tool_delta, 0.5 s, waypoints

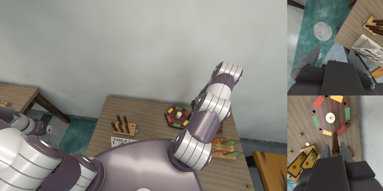R 380 836 426, 0 100 2, 28 -1 96, 38. L -480 615 172, 1 100 -1, 98 0 21, 94. Base. Camera 1021, 0 83 56, 100 0 0

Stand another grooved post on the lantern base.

R549480438500500535500 L500500500500500500500 B500500500
